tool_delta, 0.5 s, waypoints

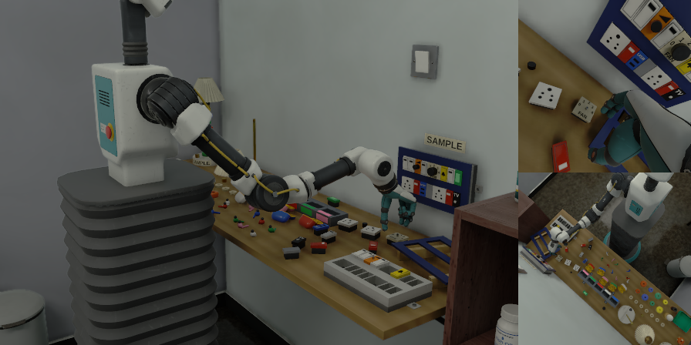R 390 593 1556, -1 100 -1, 83 1 55, 62, tips 15 8 125, 24 85 125, 6 85 125, -10 40 66, -21 39 60. Base. Camera 682, 0 27 96, 100 1 0

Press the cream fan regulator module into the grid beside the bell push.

R533549527499499499501t500500500i500500500m500500500r500500500l500500500 B500500500
